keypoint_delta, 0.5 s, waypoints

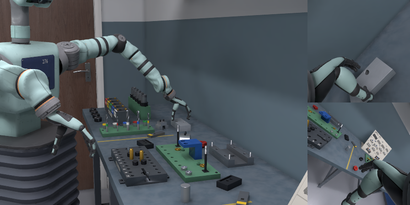R -208 314 906, 0 100 0, 100 0 -9, 81, tips 13 -10 103, 18 89 104, 3 90 105. L 132 450 1810, 0 100 0, -96 0 -27, 68, tips 13 1 105, 20 -79 105, 5 -79 105. Base. Camera 500, 0 20 98, 100 1 0

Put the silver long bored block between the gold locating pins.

R500500500500500499500501500t500500500 L499523499496501499504501502t500500500i500500500m500499500 B500500499
